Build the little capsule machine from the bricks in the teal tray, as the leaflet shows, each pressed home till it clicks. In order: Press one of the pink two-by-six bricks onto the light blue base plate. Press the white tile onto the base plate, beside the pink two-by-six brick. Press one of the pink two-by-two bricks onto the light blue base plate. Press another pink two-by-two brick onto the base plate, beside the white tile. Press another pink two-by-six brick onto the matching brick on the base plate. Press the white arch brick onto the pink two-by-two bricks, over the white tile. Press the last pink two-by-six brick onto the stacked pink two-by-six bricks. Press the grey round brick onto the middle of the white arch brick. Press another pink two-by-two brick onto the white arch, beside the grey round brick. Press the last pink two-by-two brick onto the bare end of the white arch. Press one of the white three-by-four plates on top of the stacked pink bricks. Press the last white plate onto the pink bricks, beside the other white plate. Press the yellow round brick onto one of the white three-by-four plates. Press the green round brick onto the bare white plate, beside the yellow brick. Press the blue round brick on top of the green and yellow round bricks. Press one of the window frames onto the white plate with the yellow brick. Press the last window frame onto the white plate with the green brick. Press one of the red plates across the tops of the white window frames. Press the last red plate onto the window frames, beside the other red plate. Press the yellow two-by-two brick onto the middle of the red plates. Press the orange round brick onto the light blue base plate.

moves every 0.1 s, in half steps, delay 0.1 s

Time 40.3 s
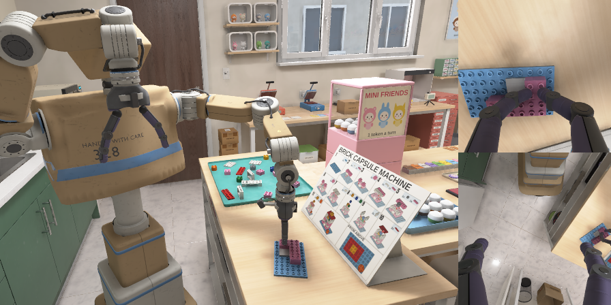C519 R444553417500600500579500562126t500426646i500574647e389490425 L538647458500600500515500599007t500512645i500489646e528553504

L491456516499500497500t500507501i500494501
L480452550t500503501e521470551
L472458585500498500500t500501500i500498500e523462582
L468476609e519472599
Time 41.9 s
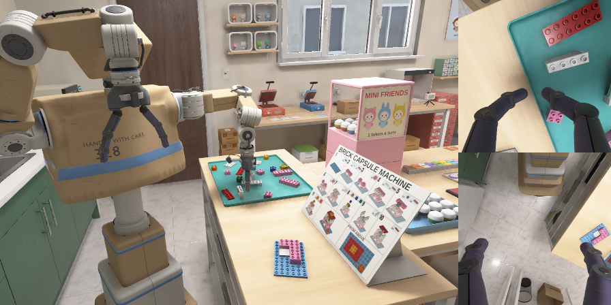C519 R444553417500600500579500562126t500426646i500574647e389490424 L511639544500600499507501600018t500518646i500483647e499547594

L465498624503496499500
L464498621501496498500
L460500624500496500500
L460500621e406446505
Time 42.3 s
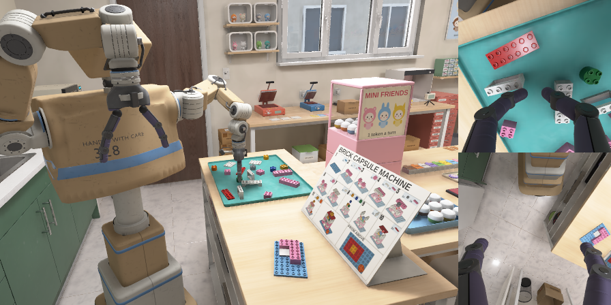C519 R444553417500600500579500562126t500426646i500574647e389490423 L505639568500600500504500600018t500518646i500483647e476540603

L460500621500498500500e456416486
L463498620501496498500e494416477
L465498620e504440481
L466498608e509466487
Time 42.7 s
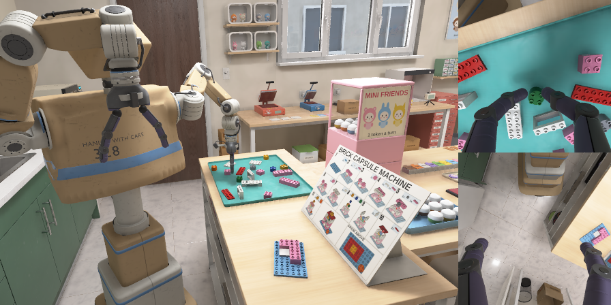C519 R444553417500600500579500562126t500426646i500574647e389490424 L497640595500600500502500600019t500518646i500483647e464525601

L472498590501498498500e518480491
L479498561e523492494
L487496537e521494495
L491496516e514498497
